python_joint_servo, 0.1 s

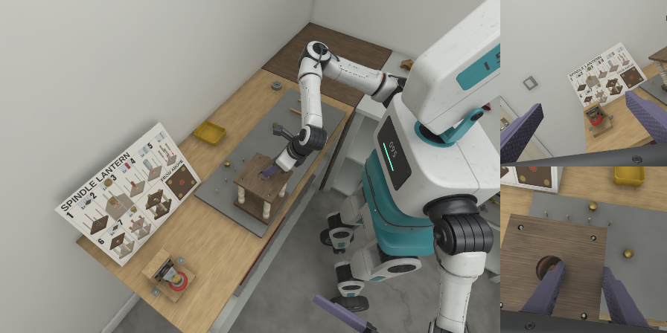R joints 106 17 -100 107 -99 95 122, 467 -83 187, 37 -25 -90, -56 -83 0, 54. L joints -10 35 58 116 108 -75 114, 418 418 315, 83 -55 -7, -53 -75 -40, 128. Torso joints 397. Base. Camera 553 500 1012, -1 -58 -82, -100 0 2
right.servo_j([1.857, 0.303, -1.747, 1.875, -1.722, 1.653, 2.137])
right.gripper.move(0.054)
left.servo_j([-0.181, 0.603, 1.007, 2.022, 1.886, -1.315, 1.984])
left.gripper.move(0.128)
torso.move(0.397)
base.move(0.000, 0.000, 0.000)

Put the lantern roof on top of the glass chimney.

right.servo_j([1.853, 0.303, -1.750, 1.874, -1.728, 1.649, 2.138])
right.gripper.move(0.035)
